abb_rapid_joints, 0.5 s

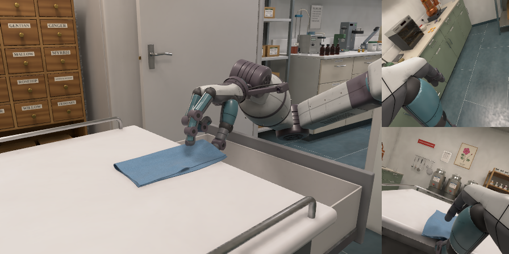R joints -15 32 80 133 57 -47 26, 379 -722 939, 59 -18 -78, 61 -53 59, 31, tips 21 23 153, 21 93 155, 9 55 93. L joints 155 21 -77 112 -94 102 -90, 592 -106 1176, 0 0 -100, -100 0 0, 119, tips 22 14 152, 30 -130 154, 6 -130 154. Torso joints 271. Camera 982 -621 1156, -94 -20 -29, -20 98 -1
T_ROB_R: MoveAbsJ [-14.8,31.9,79.6,133.0,56.8,-47.1,26.4], vmax, fine, tool0;
T_ROB_R: g_MoveTo 31.0;
T_ROB_R: Set_thumb [21.0,22.6,153.1];
T_ROB_R: Set_index [21.5,93.4,154.9];
T_ROB_R: Set_middle [8.7,54.8,92.6];
T_ROB_L: MoveAbsJ [154.8,20.6,-76.9,112.0,-94.0,102.3,-90.0], vmax, fine, tool0;
T_ROB_L: g_MoveTo 119.0;
T_ROB_L: Set_thumb [21.5,13.6,151.9];
T_ROB_L: Set_index [29.9,-129.6,153.6];
T_ROB_L: Set_middle [5.8,-130.1,154.5];
Set_torso [271.3];

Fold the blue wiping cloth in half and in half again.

T_ROB_R: MoveAbsJ [-15.3,32.3,81.1,133.5,57.8,-48.2,26.8], vmax, fine, tool0;
T_ROB_R: g_MoveTo 22.4;
T_ROB_R: Set_thumb [21.3,28.3,152.9];
T_ROB_R: Set_index [22.9,85.3,154.6];
T_ROB_R: Set_middle [8.7,53.8,92.6];
